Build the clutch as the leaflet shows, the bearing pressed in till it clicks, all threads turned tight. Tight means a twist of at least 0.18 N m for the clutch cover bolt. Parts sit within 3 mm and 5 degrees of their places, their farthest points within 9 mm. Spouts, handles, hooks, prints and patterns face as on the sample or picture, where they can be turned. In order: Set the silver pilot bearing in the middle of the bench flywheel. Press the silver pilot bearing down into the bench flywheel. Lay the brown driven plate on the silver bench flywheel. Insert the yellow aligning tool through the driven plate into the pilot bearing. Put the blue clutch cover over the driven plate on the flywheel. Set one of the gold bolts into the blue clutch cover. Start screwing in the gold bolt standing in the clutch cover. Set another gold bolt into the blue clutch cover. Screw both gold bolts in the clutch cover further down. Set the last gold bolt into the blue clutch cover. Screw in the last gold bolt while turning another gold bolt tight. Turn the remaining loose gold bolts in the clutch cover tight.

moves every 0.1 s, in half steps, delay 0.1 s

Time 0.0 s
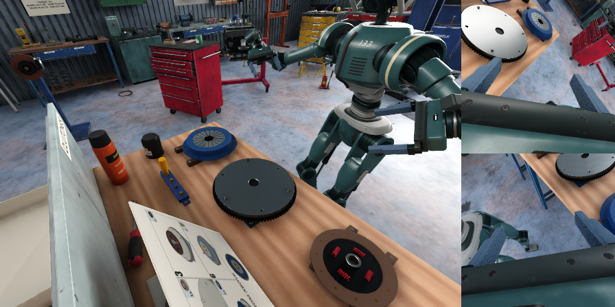C538 R539578500527556422404510473110e569588587 L587578368430543557542460582110e680593370

hold
B503499503
B510496510
B520493521
B529489531
B538486540
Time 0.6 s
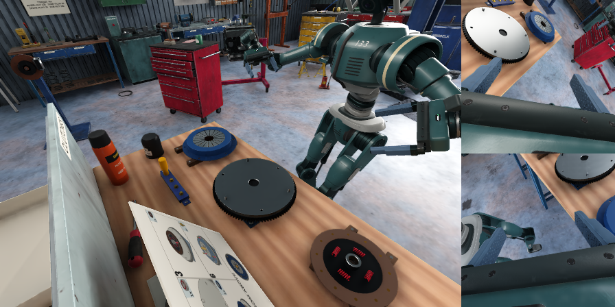C538 R533578496531556423405510469110e561588585 L587578366427542554539461583110e679593371

B546484548
B553483555
B558481561
B561480564
B563480566
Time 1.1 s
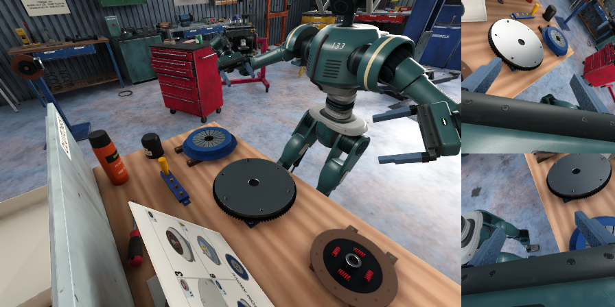C538 R505578474546556431414510450110e518588569 L584578358418543538521460589110e674593381

B563480566
B562480565
B558481561
B553483556
B548484550
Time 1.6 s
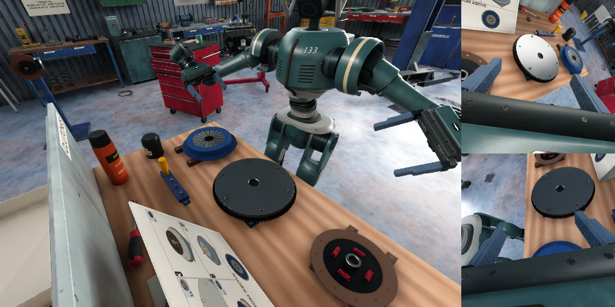C538 R477578440561556445428510431110e467588535 L582578347411543517498460592110e665593392

B541486543
B533489535
B523492525
B513495515
hold
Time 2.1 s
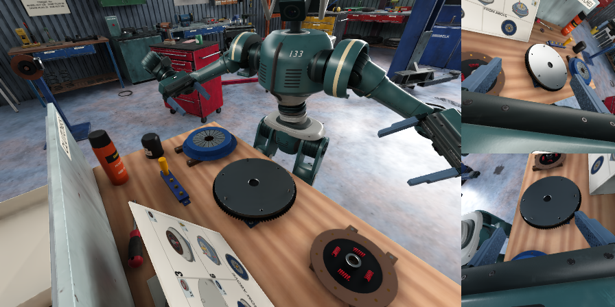C538 R467578420568556453438510422110e440588508 L583578341410543505486460591110e658593397

hold
hold
hold
hold
R486524472502516502460 L490530485497486490460
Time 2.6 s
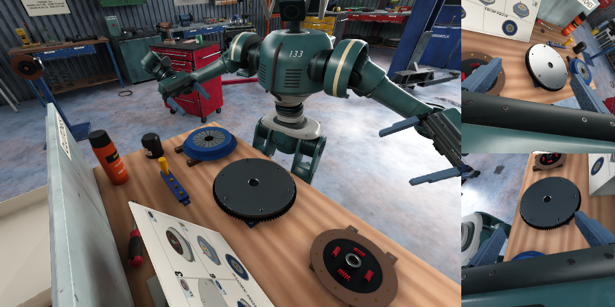C538 R467578419568556454439510422110e439588507 L584578341410543504486460591110e657593397

R470550444505534503460 L482562470493470483460
R459568425507544505460 L476586459492458475460
R454576416507550505463 L473596451492452471460
R451578412507554505500 L473598449490450471460
R451580412507554507500 L475600451488450471465
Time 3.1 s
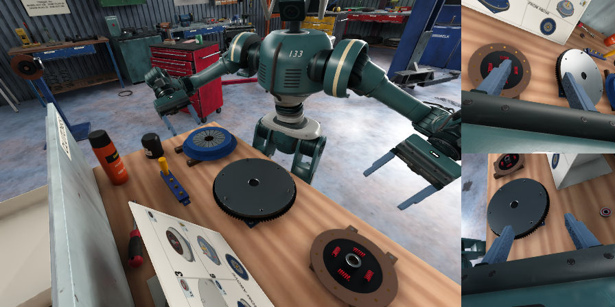C538 R457594401546561436415510448076e440591505 L578598331424559473449473582077e659594402

R449580412507554507500 L475598455490454473500
R449578414505554507500 L476594457490460475500
R450578416505554507500 L480584460491462477500
R448580417507554505500 L487572465491462479500
R448578419507550505500 L492558473494474485500
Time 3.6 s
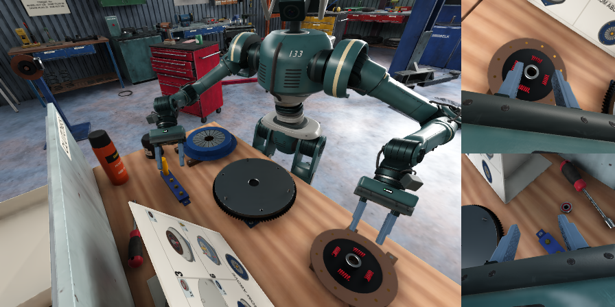C538 R444615378507567426400506496061e445597493 L571623320457570443418495556046e658589394

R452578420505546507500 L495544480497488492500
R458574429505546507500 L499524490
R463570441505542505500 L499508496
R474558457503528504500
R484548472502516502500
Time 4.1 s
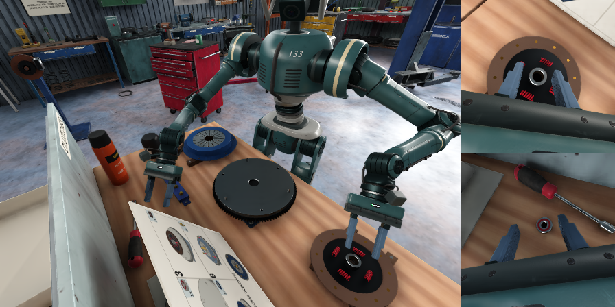C538 R432635359475570433407501535061e456600471 L570631316466571438413500549046e653591389

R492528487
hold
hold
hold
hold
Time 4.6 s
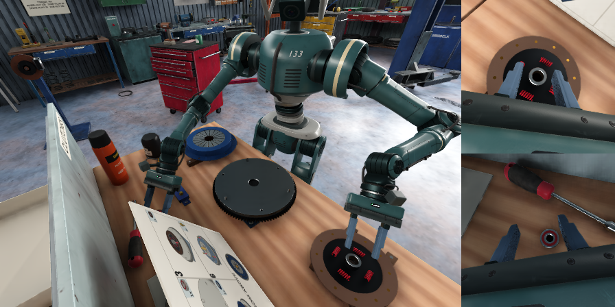C538 R431640356472571435408500540061e459600466 L570631316465571439413500549046e653591389

hold
R498490527500510500500 L493518497498500502500
R498480555500520500500 L487534494
R495480567500526500500 L489534495
R495488563500526500500 L496530499
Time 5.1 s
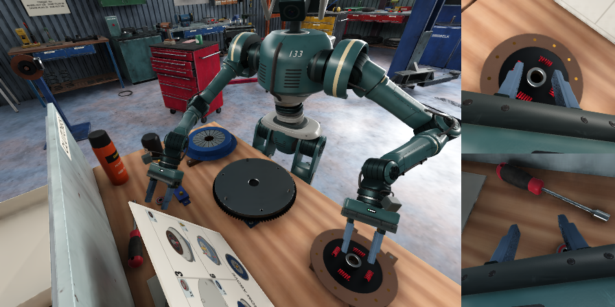C538 R430637364466571438413500549061e457602471 L568635316465570438413500549046e652593389

R493508539500518500500e490506526 L500526500
R492526511500508500500e495498507 L500518500
R492522499 L500510498
R500508498
hold
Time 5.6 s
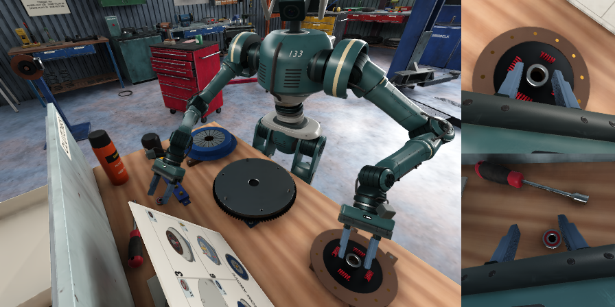C538 R428640371459570442419500558061e456605478 L568641315465570438413500549046e650597390

hold
R500496514502514500500e496496503 L500500500500500500460
R498494529502526500500e489492506 L500500500500500500460
R498492531500528500500e483482507 L500500500500500500460
R498494527500524500500e480478503 L500500500500500500464
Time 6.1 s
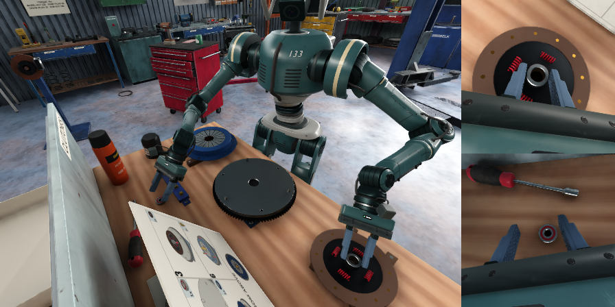C538 R429639375452571448426500568061e455604478 L568641315464570438413500549034e650597390

R496496515500514500500e488484500 L500500500
R499500504
hold
hold
R495520497
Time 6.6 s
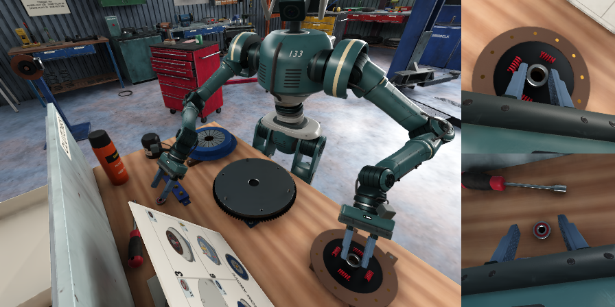C538 R428638377448571452432500574061e452601479 L568641315464570438413500549034e650597390

R491536493e505502491
R493538493e503498492
R495530495e501498494
R500526498e501500496
R500520500e502500498
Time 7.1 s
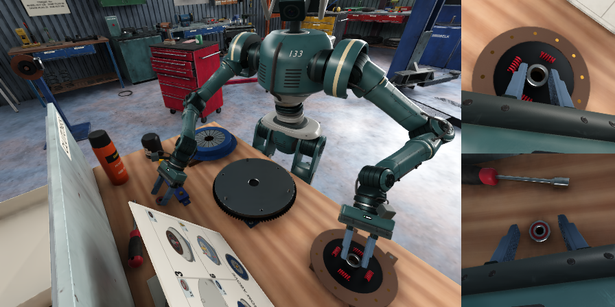C538 R426647376448571452432500574061e453601477 L568641315464570438413500549034e650597390

R500516500e500498498
R500512500
R500510500
R500510500502500498500
hold
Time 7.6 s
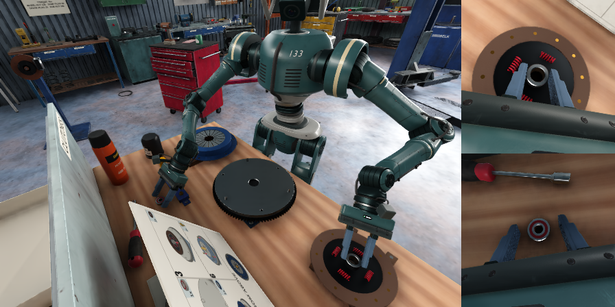C538 R427649376447570452432499574062e453601477 L568641315464570438413500549034e650597390

hold
R500500500500500498460
R500494500500500498460e490488501
R500492500500500498460
R500494500500500500460
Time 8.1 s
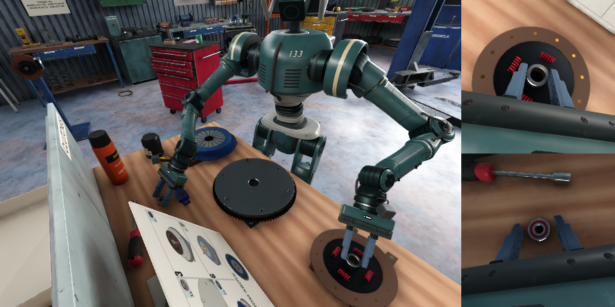C538 R427648376448571452432500574046e452600477 L568641315464570438413500549034e650597390

R500498500500500500460
R500500500500500500465
hold
hold
R500484500e490486499
R506468499500498500500e482472501
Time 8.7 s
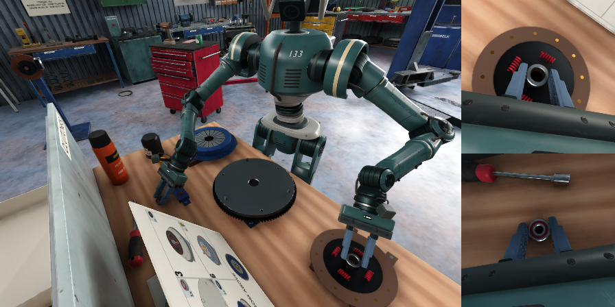C538 R427648376448571453432500574034e452599477 L568641315464570438413500549034e650597390

R532454499502486498500e477470509
R563450501503474495500
R589454501506470497500
R605460499506470497500
R611464498504468497500
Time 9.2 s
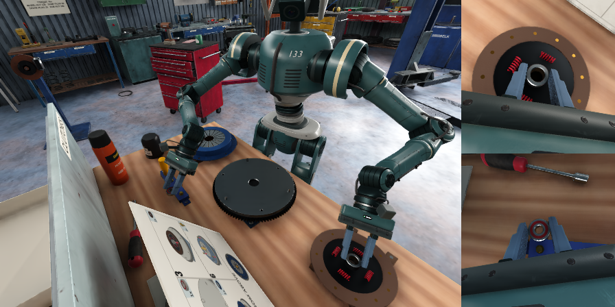C538 R442635376459573446420499560034e447593479 L568641315464570438413500550034e650597390

R613466500503466495500
R615470502505464495500
R617476499504462497500
R619484499500464500500e507496481
R619488501494464501500
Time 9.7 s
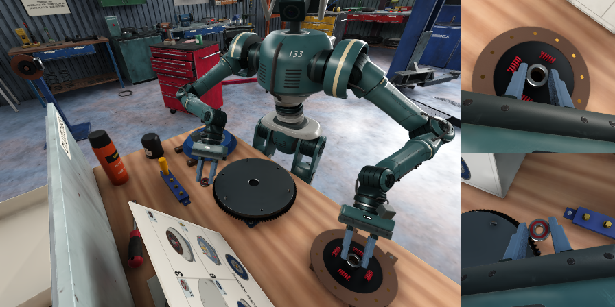C538 R474627376480576438405500530034e447591476 L568641315464570438413500550034e650597390

R617492501494466499500
R615498502494468499500
R607502501494472501500
R593504501496476501500
R571510500496478499500
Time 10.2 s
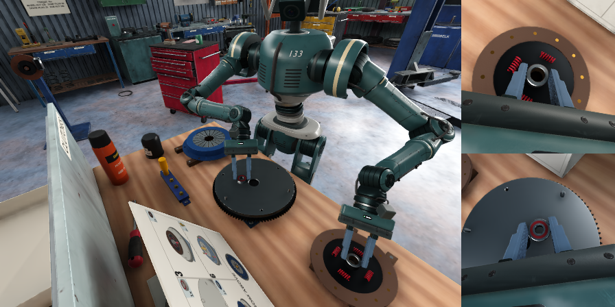C538 R505626377499572431400500501034e453594470 L568641315464570438413500549034e650597390

R546512499496478499500
R522510501498486500500
R506504501
hold
hold
R495506507
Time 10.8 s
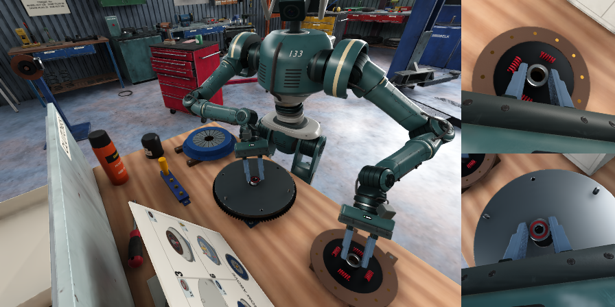C538 R514628377508571430401500489034e455596467 L568641315464570438413500549034e650597390

R493510511
R495514509
R498518502e499502504
R500518500
R500512500
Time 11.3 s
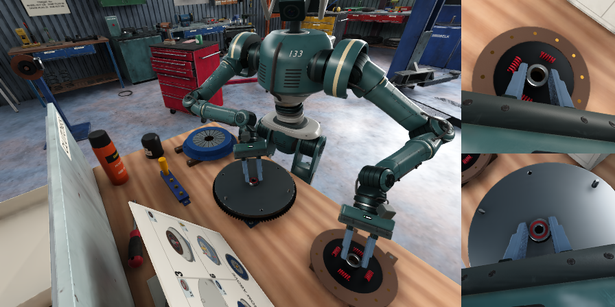C538 R513632379508571430401500489034e455597470 L568641315464570438413500550034e650597390

hold
R498510498
hold
hold
R500500498500500500500
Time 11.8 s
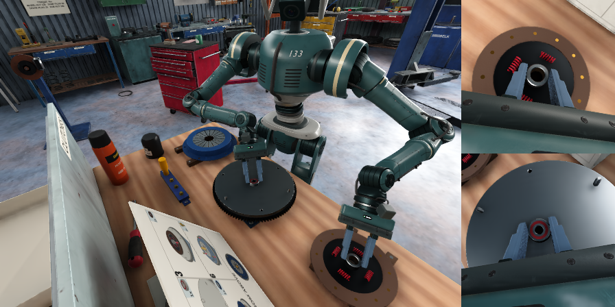C538 R513632379508570429401500488034e455597470 L568641315464570438413500550034e650597390

hold
hold
hold
R500500500500500500510
R500500500500500500507
hold
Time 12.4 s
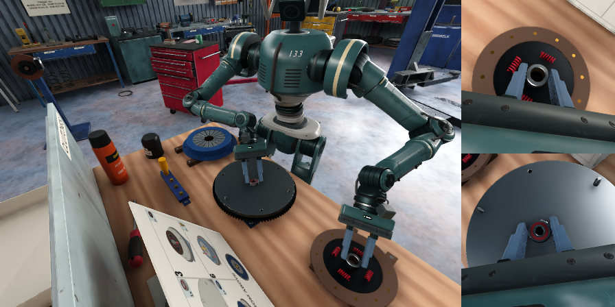C538 R513632379508570430401500488036e455597470 L568641315464570438413500550034e650597390

hold
hold
R500494500
R500484500
R500484500
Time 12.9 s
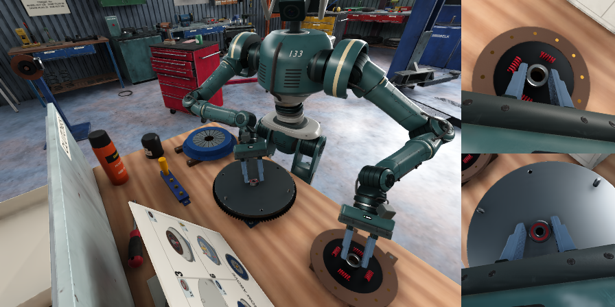C538 R513631379508570430401500488041e454597470 L568641315464570438413500550034e650597390

hold
hold
R500500500500500500460
hold
hold
hold
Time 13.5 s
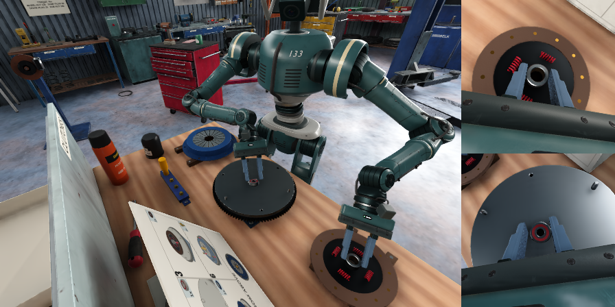C538 R513630379508570429401500488031e454596469 L568641315464570438413500550034e650597390

hold
hold
hold
hold
hold
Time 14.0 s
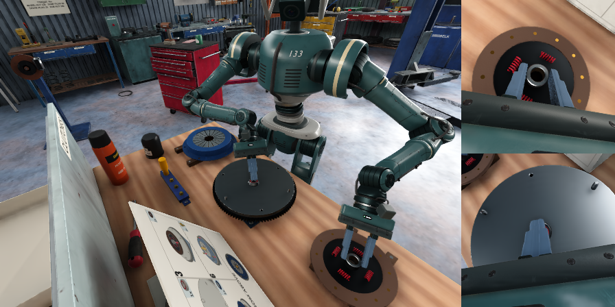C538 R513630379508570429401500488000e454596469 L568641315464570438413500550034e650597390

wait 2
R499500496
R501498492
R501496490
R501498492
R501502494
R499506496
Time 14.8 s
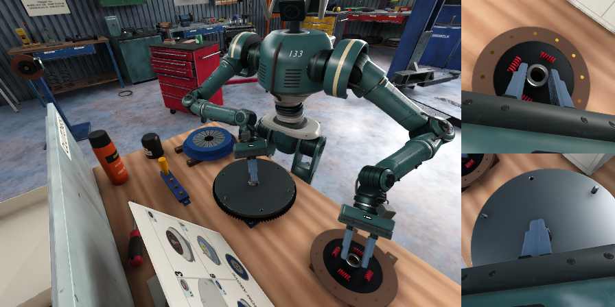C538 R513629377508570430401500488000e455596468 L568641315464570438413500550034e650597390

R500510498
R499512496
R499514496
R500500498500500500500
L500502498
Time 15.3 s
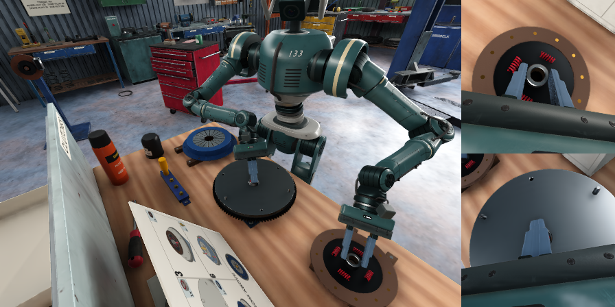C538 R513630376508570429401500488000e455597468 L568641315464570438413500549034e650597390

hold
hold
R500502500
hold
hold
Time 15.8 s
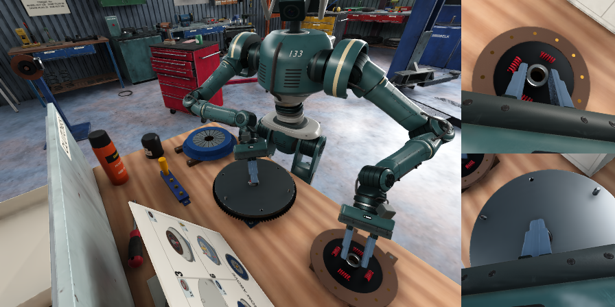C538 R513630376508570429401500488000e455597468 L568641316464570438413500550034e650597390

R498498502502500500540
R498496502502500500540
R501496504500500500540
R501498506500500500536
R499502508
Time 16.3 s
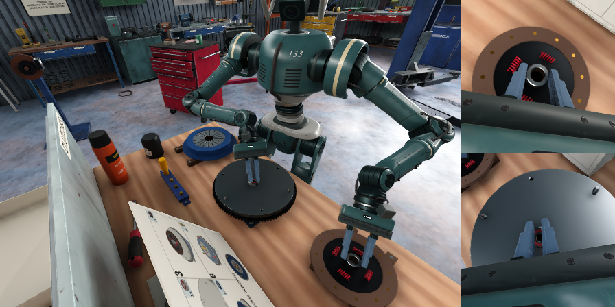C538 R513629377509570429401500488016e455596468 L568641316464570438413500550034e650597390

R499502508
R499502508
R499504506
R500508502
R500510500
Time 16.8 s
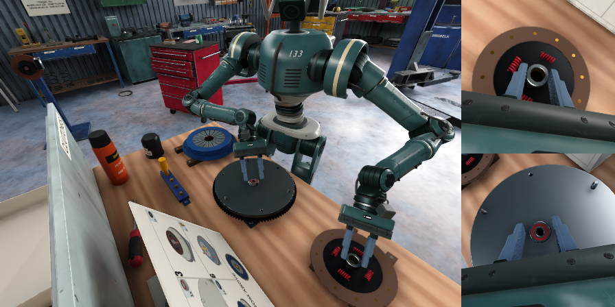C538 R513630379509570430401500488043e454597470 L568641316464570438413500550034e650597390

R500510500
R500508500
R500506500
hold
hold
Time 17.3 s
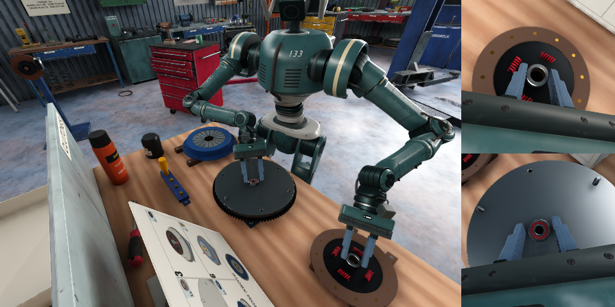C538 R513632379509570430401500488043e455598471 L568641316464570438413500550034e650597390

hold
R500500498500502500460
R500500498500502500460
R500500500500500500461
hold
hold
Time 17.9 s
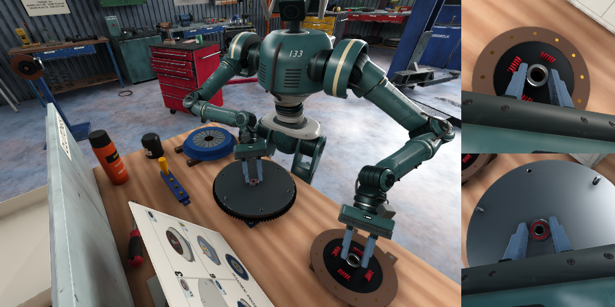C538 R513632379508570429401500489034e455598470 L568641316464570438413500550034e650597390

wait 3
R500496500
R500494500502500500500
R500494498512500502500
R499496496523500503500
R501496496525498503500
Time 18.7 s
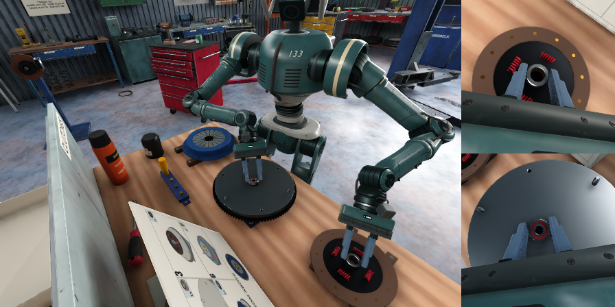C538 R513631379508573432401500489034e455597469 L568641316464570438413500550034e650597390

R501498496525498503500
R501496496527500502500
R499496496525500503500
R500498498514500502500
hold
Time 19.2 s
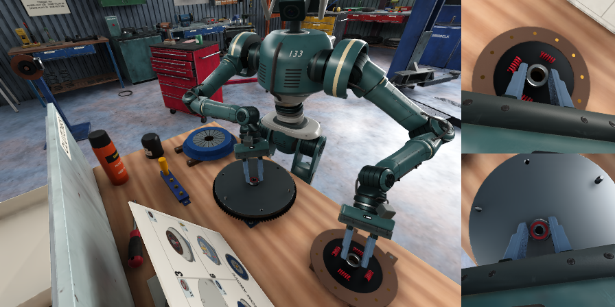C538 R513630378506587452401500488034e458590459 L568641316464570438413500550034e650597390

hold
hold
R500504500
R500506502
R500508502
R500510502
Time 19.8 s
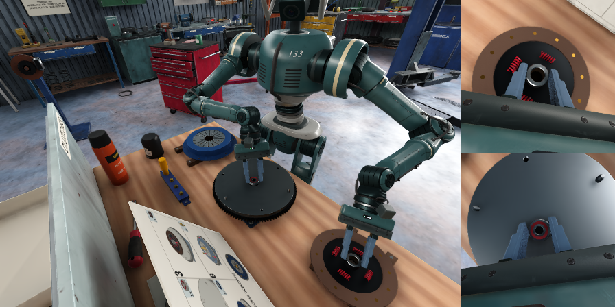C538 R513631378506588453401500488034e458589458 L568641316464570438413500550034e650597390

R500510500
R500510500
hold
hold
hold
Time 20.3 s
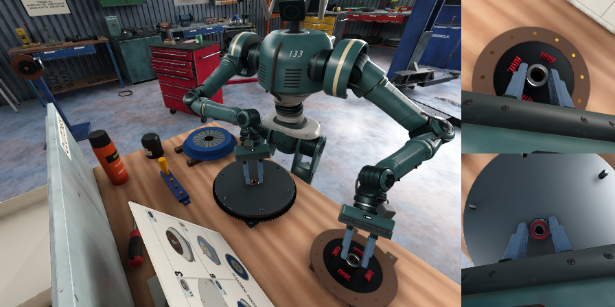C538 R513633379506588453401500488034e458591459 L568641316464570438413500550034e650597390

R500500498500500500510
R500500498500500500507
hold
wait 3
R500498500
R500490500
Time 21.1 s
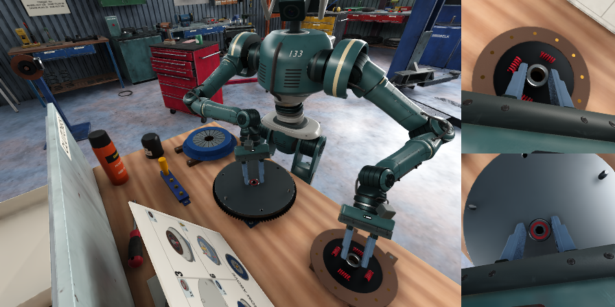C538 R513633379506588453401500488041e458591459 L568641316464570438413500550034e650597390

R500488500502500500500
hold
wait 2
R500502500500500500460
hold
hold
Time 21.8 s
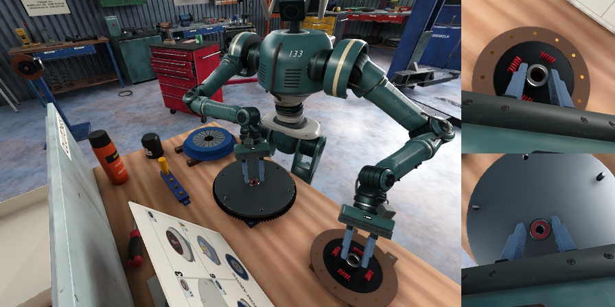C538 R513631379506588454401500488039e458590458 L568641316464570438413500550034e650597390

R500500500
hold
hold
hold
hold
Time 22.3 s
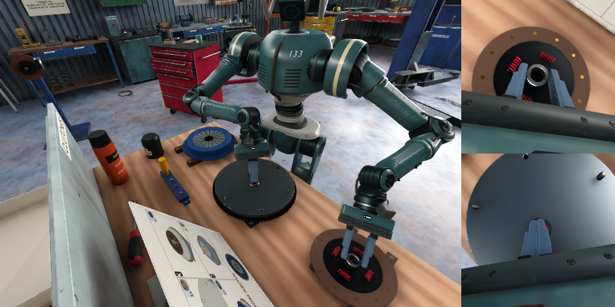C538 R513631379506588454401500488000e458590459 L568641316464570438413500550034e650597390

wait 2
R500502498
R500508498
R500512498
R500512498
R500510498
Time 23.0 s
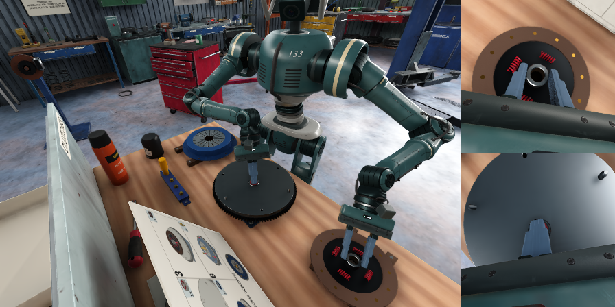C538 R513633378506588454401500488000e458590459 L568641316464570438413500550034e650597390

R500514498
R500518498
R500522498
R502528498
R502532498
R502536498
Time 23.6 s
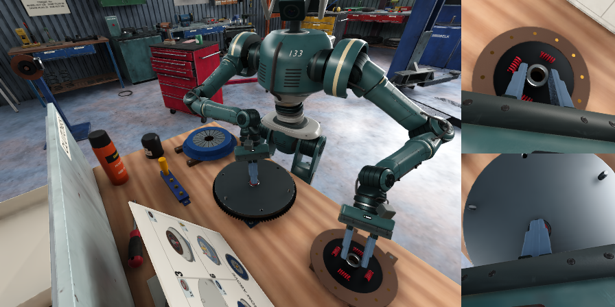C538 R513633378506588453401500488000e459591459 L568641316464570438413500550034e650597390

R501542496
R501546496
R501550496
R501556496
R499502496502500500500 L499506494
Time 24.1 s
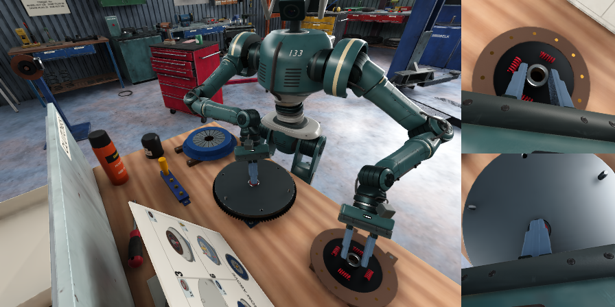C538 R513633378505587452401500488000e459591459 L568641316464570438413500549034e650597390

R499502496504500499500
hold
hold
hold
hold
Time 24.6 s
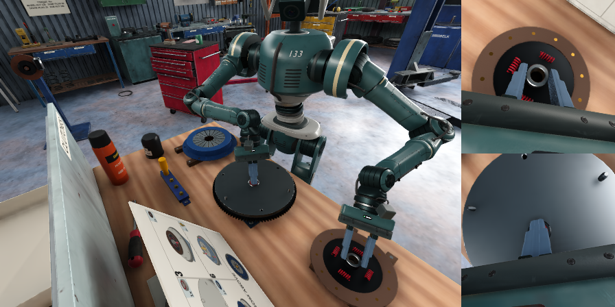C538 R513633378505588453401500488000e459591459 L568641316464570438413499550034e650597390

R502482502502500500540 L502492498
R497460505502502500540 L498476500
R470448514498504498540 L480444519
R440452531492508499533 L460420544498502500500
R415470542490510501500 L443420565498504500500
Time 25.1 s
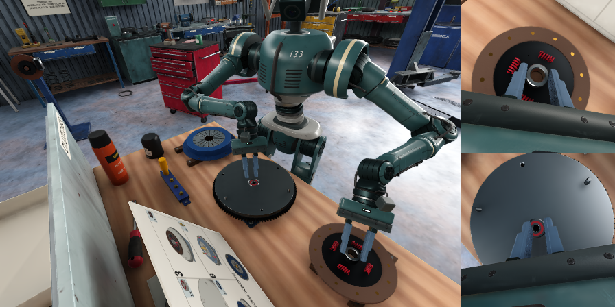C538 R508625380505588452400500491025e456588460 L565634318465571439413500549034e650596389

R404488546492508501500 L434436574e472508476
R402498548492508501500 L427458581498504502500
R402500548490510501500 L423476586
R406502548490510499500 L427488583500504500500
R409500543492510499500 L428494579500504500500e429544484
